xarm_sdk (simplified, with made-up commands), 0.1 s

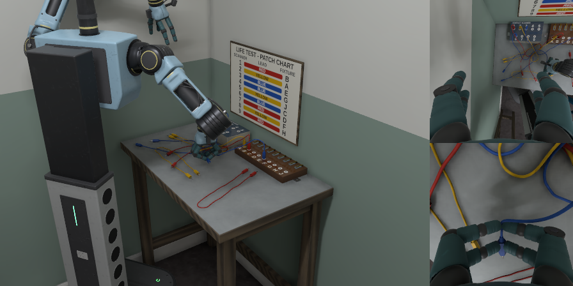R 312 -298 26, -3 -2 -100, 64 -77 -1, 0, tips 19 -7 110, 19 9 110, -19 11 109, -19 -9 109. L 446 -61 500, 29 2 -96, -51 -84 -17, 112, tips 19 66 131, 19 -66 131, -19 -66 131, -19 66 131. Base. Camera -1132 -926 853, 84 34 -43, 37 -93 -2
right.set_servo_cartesian([312.1, -298.3, 25.7, -179.7, 2.3, 40.0])
right.set_gripper_position(0)
right.move_thumb(18.6, -7.1, 109.8)
right.move_index(18.6, 8.6, 109.7)
right.move_middle(-18.6, 10.6, 109.4)
right.move_ring(-18.6, -9.2, 109.3)
left.set_servo_cartesian([445.7, -61.4, 499.9, -170.1, -13.4, -33.8])
left.set_gripper_position(850)
left.move_thumb(18.6, 66.1, 131.1)
left.move_index(18.6, -66.1, 131.0)
left.move_middle(-18.6, -66.1, 131.0)
left.move_ring(-18.6, 66.1, 131.0)
base.move(0.0, 0.0, 0.0)

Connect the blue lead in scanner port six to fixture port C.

right.set_servo_cartesian([311.7, -298.5, 30.0, -179.8, 1.8, 39.5])
right.move_thumb(18.6, -3.3, 107.6)
right.move_index(18.6, 3.0, 106.6)
right.move_middle(-18.6, 5.8, 106.8)
right.move_ring(-18.6, -4.4, 106.6)
left.set_servo_cartesian([445.5, -61.3, 500.0, -170.0, -13.5, -33.8])
